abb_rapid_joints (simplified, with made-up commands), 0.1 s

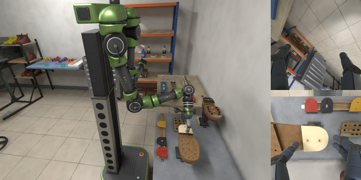R joints -14 7 99 -42 -108 -93, 496 -186 1023, 0 0 -100, -9 100 0, 91, tips 0 -55 145, 12 54 146, -12 53 146. L joints 79 -14 117 -28 -108 -33, 83 564 1005, -2 48 -88, -70 -63 -33, 126, tips 0 75 145, 12 -74 147, -12 -74 147. Torso joints 818. Base. Camera 306 -954 1703, -16 86 -48, 99 16 -3
T_ROB_R: MoveAbsJ [-14.3,6.7,98.8,-41.6,-107.5,-93.1], v10, fine, tool0;
T_ROB_R: g_MoveTo 91.0;
T_ROB_R: Set_thumb [0.0,-54.7,144.9];
T_ROB_R: Set_index [11.5,53.6,146.2];
T_ROB_R: Set_middle [-11.5,53.2,146.4];
T_ROB_L: MoveAbsJ [79.0,-14.4,116.8,-27.9,-108.4,-33.4], v10, fine, tool0;
T_ROB_L: g_MoveTo 126.1;
T_ROB_L: Set_thumb [0.0,75.2,145.4];
T_ROB_L: Set_index [11.5,-74.1,146.5];
T_ROB_L: Set_middle [-11.5,-74.1,146.5];
Set_torso [818.4];
Set_base [0.0,0.0,0.0];

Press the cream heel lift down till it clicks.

T_ROB_R: MoveAbsJ [-18.9,7.5,98.9,-41.9,-111.1,-90.6], v200, fine, tool0;
T_ROB_R: g_MoveTo 91.4;
T_ROB_R: Set_thumb [0.0,-55.6,144.8];
T_ROB_R: Set_index [11.5,53.8,146.1];
T_ROB_R: Set_middle [-11.5,54.2,146.3];
T_ROB_L: MoveAbsJ [79.0,-14.3,116.7,-27.9,-108.3,-33.4], v10, fine, tool0;
